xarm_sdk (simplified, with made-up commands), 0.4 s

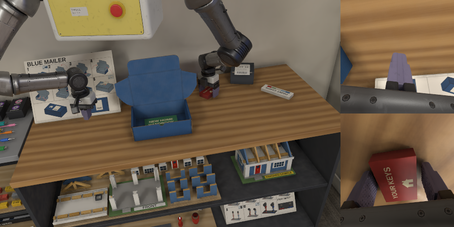R 450 -261 16, 0 0 -100, -53 -85 0, 75. L 59 210 132, 0 0 -100, 0 100 0, 0. Base. Camera -866 -370 824, 79 19 -58, 18 -98 -9
right.set_servo_cartesian([449.6, -261.2, 15.8, 179.8, -0.1, -32.2])
right.set_gripper_position(676)
left.set_servo_cartesian([59.4, 210.4, 132.2, 179.8, 0.0, -180.0])
left.set_gripper_position(0)
base.move(0.0, 0.0, 0.0)

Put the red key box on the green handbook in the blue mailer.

right.set_servo_cartesian([449.6, -261.1, 15.9, 179.8, -0.1, -32.3])
right.set_gripper_position(636)
left.set_servo_cartesian([59.5, 210.5, 132.3, 179.8, 0.0, -180.0])
left.set_gripper_position(4)
